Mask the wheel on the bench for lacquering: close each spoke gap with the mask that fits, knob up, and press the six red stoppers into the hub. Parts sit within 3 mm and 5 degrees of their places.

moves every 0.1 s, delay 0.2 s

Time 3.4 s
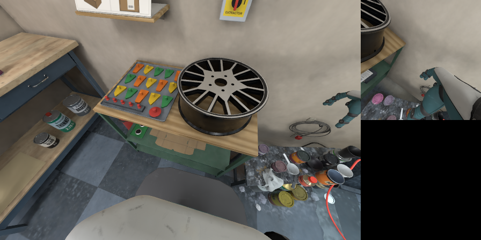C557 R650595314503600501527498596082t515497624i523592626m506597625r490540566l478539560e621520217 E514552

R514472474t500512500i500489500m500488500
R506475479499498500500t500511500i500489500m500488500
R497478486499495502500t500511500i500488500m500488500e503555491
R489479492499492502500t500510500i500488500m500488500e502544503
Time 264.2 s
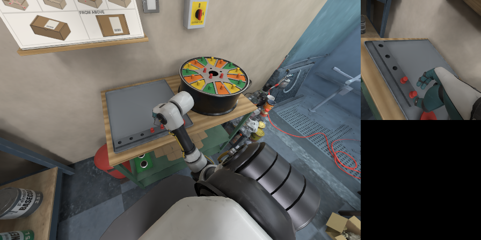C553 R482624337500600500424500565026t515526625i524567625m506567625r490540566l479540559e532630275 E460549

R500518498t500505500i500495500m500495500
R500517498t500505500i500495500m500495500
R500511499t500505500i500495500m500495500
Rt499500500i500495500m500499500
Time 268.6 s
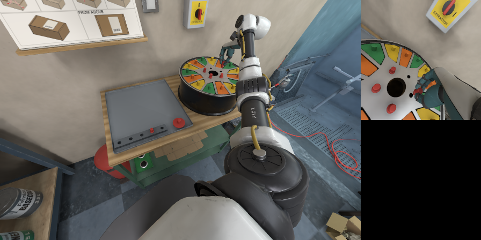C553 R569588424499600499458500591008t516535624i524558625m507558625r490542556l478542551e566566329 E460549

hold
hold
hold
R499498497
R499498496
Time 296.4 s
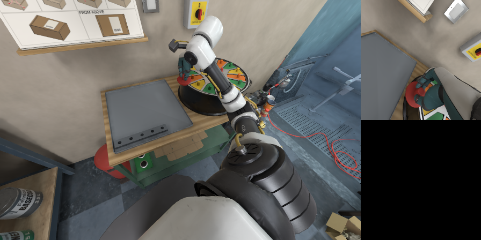C553 R509578376501600499463501593014t515531624i523560625m506561625r490542556l478542551e566586322 E460549

R548494543501510500500
R549503542501510500500
R549510541501511500500
R548517539501511500500
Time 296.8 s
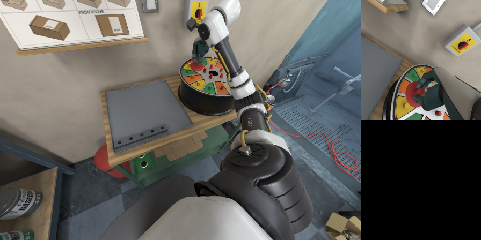C553 R528571395500600499474501597014t515531624i523560625m506561625r490542556l478542551e572575324 E460549

R547521538501511499500
R544525534501511499500
R536526528501509499500
R526526519501506499500
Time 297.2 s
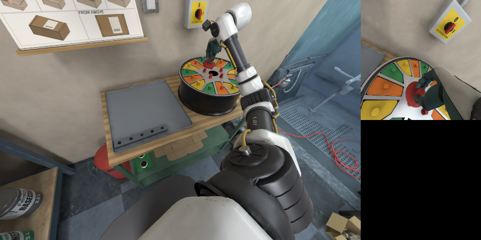C553 R547578411500600499488501599014t515531624i523560625m506561625r490542556l478542551e572574324 E460549

R512523509501503499500
R502518501
R499509498
hold
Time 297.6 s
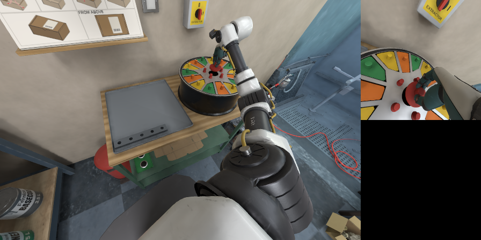C553 R556588418500600499496501600014t515531624i523560625m506561625r490542556l478542551e572576323 E460549

hold
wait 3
R500497497
Rt499512497r500501499l500500499
hold
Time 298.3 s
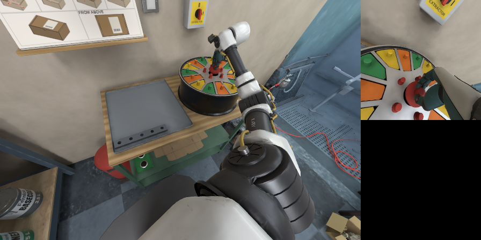C553 R556590418500600500496500600014t515531624i523560625m506561625r490542556l478542551e573576323 E460549

hold
R500500499
R500502500
R499503499
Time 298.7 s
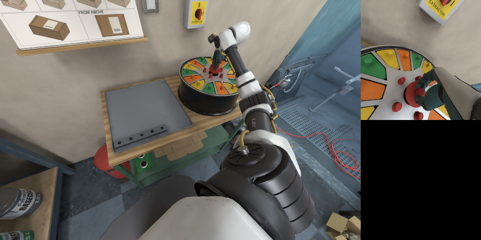C553 R556589418500600500496500600014t514531624i523559625m506561625r490543556l478542551e573576322 E460549

R499503499
R500504498
R500505498t501513496
R500505498
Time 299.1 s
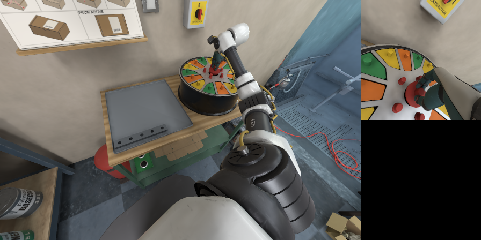C553 R556591418500600500496500600014t514531624i523559625m506561625r490543556l478542551e573576322 E460549

R500504498
hold
hold
R501500499
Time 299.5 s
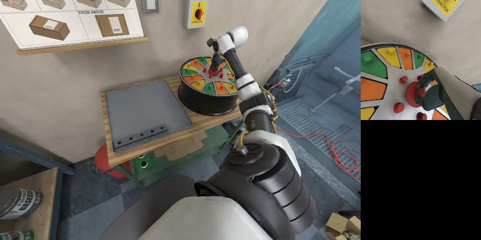C553 R556594418500600500496500600014t514531624i523559625m506561625r490543556l478542551e574577322 E460549

hold
Ri500496499m500495499
R501503499
R501508499
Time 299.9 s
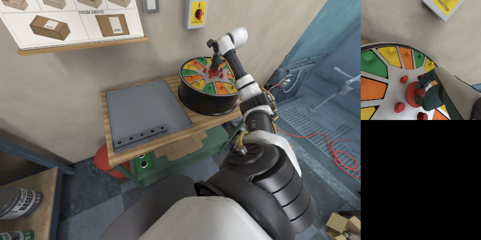C553 R556594419500600500496500600014t515530624i523559625m506560624r490543556l478542551e574577322 E460549

R501513499
R501515499
R500516500
R500517500t501513496i498494498m500494497
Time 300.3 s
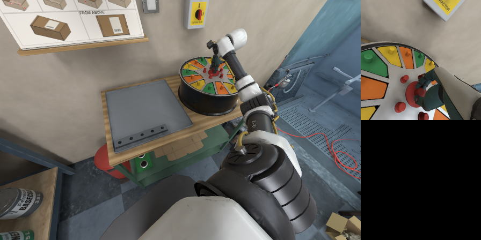C553 R556596419500600501496499600014t515531624i524559625m506561625r490543556l478542551e576578321 E460549

R500519500
hold
R500515500
R500508500
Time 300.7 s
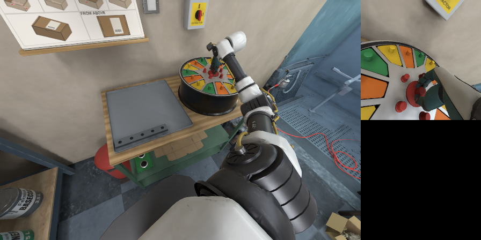C552 R556597420500600502495498600014t515532623i524560625m506561625r490543556l478542551e576578322 E460549

R500501500
R500495500
R500492499
hold
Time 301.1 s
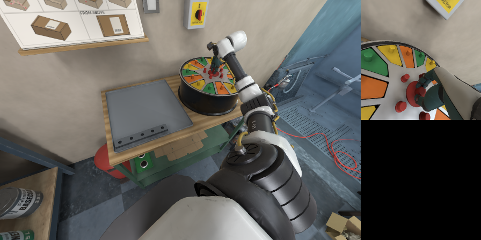C553 R556596419500600500495500600014t515531624i524560625m506561625r490543556l478542551e575578322 E460549

R500493498
hold
hold
R500497497500500500500
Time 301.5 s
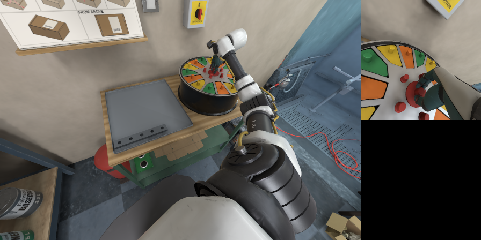C553 R556596418500600499496501600015t515531624i524559625m506561625r490543556l478542551e575577321 E460549

hold
hold
R500497498
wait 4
Rt501512497i499495499m500494498
R500496498t500506498i500497499m500497499
R500494499501500500500t500499500i500500499m500501500
R500494499t500498500i500502500m500502500
Rt500496500i500505500m500504500
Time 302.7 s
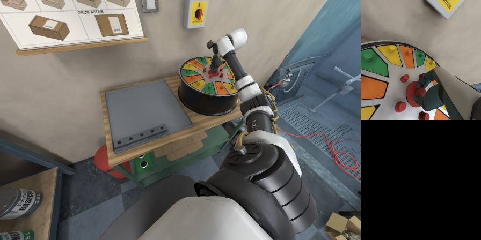C553 R556596418500600499496501600015t515531624i524560625m506561625r490543556l478542551e575577321 E460549

Rt500490500i500514501m500512500r500499502l500499502
Rt500486500i500515500m500514500r500499503l500499503
Rt500490500r500500505l501498506
Rt500496500i500505500r500500505l500500504
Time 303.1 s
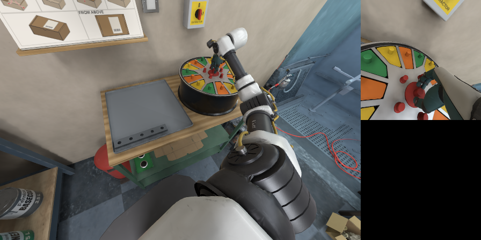C553 R556595418500600500496500600032t515523624i524570626m506570625r490542557l478541552e574577321 E460549

Rr500499503l500500502
Rr500500502l500500502
R500497498r500500502
Rr500500502
R500491498r500500502l501500502
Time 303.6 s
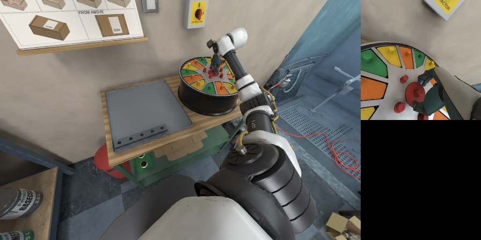C553 R556595418500600500496500600046t515516624i524577626m506577625r490542563l478540557e574577321 E460549

R500484498
R500472497500501500500r500499501
R500463495500502500500r500499501l500499501
R499455489500506500500
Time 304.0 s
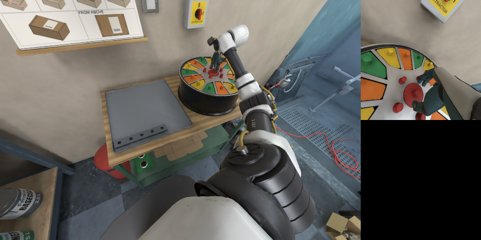C553 R556591418500600500496500600046t515516624i524577626m506577625r490542565l479540559e574576322 E460549

R498452482500511500500
R497457476500515500500r500500501
R497464474500517500500
R498475477500515500500
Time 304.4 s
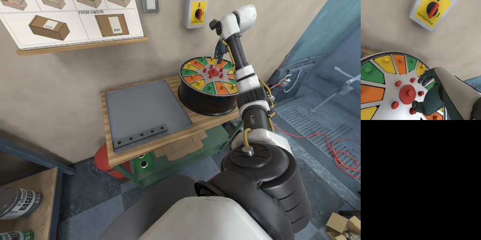C553 R555575414500600500506500600046t515516624i524577626m506577625r490541566l478539560e570573325 E460549

R499482482500511500500
R499490488499507500500
hold
hold
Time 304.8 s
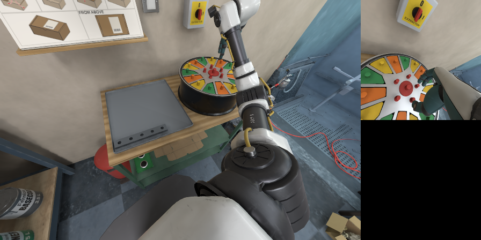C553 R555566407500600500524500597046t515516624i524577626m506577625r490541566l478539560e569572326 E460549

R500498499
hold
hold
hold
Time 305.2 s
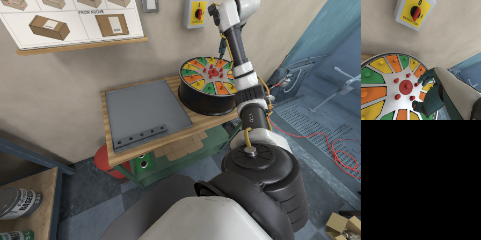C553 R555565406500600499526501597046t515516624i524577626m506577625r490541566l478539560e567572327 E460549

hold
hold
hold
hold
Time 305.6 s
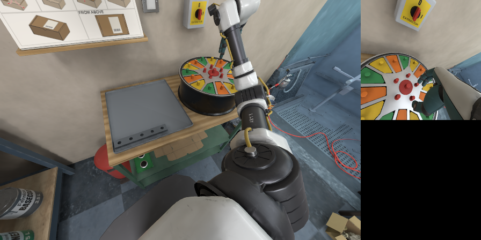C553 R555565406500600499526501597046t515516624i524577626m506577625r490541566l478539560e567572327 E460549

hold
hold
hold
hold
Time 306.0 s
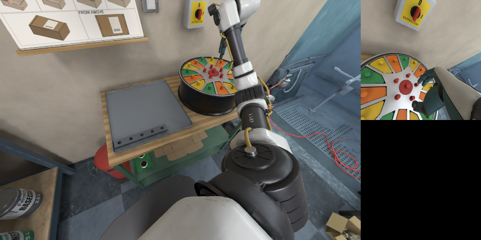C553 R555565406500600499526501597046t515516624i524577626m506577625r490541566l478539560e567572327 E460549

done
